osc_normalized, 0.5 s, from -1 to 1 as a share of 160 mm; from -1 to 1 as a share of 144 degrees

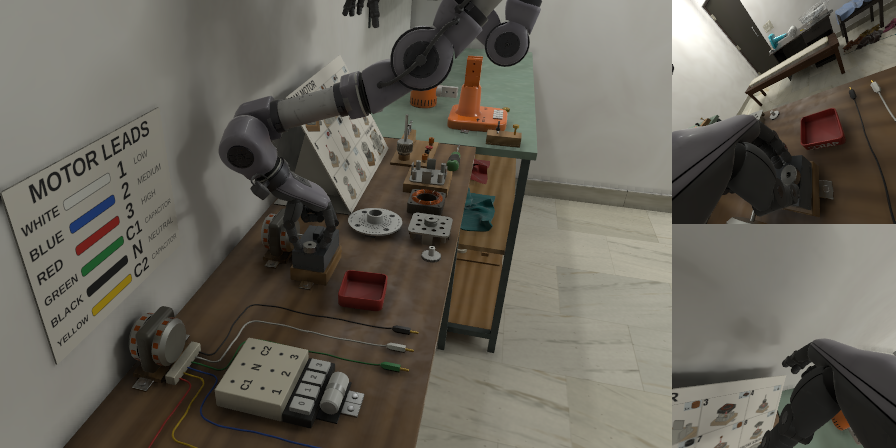R 463 -203 391, 13 1 -99, 73 -67 9, 96, tips 15 -12 123, 26 105 124, 5 106 125, -16 106 122, -40 102 103. L 416 347 83, 0 0 -100, 85 53 0, 29, tips 15 -25 124, 22 -69 125, 5 -69 125, -11 -40 66, -27 -38 60. Base. Camera 126 1180 619, 24 -84 -49, -96 -28 0

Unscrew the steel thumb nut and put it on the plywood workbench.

[0.000, 0.000, 0.000, 0.000, 0.000, 0.000, -1.00, 0.000, 0.000, 0.000, 0.000, 0.000, 0.000, 0.000, 0.000, 0.000, 0.000, 0.000, 0.000, 0.000, 0.000, 0.000, -0.002, -0.001, -0.023, 0.000, 0.000, 0.000, 0.47, -0.002, -0.022, -0.001, 0.000, 0.022, 0.002, 0.000, 0.020, 0.000, 0.000, 0.000, 0.000, 0.000, 0.000, 0.000, 0.000, 0.000, 0.000]
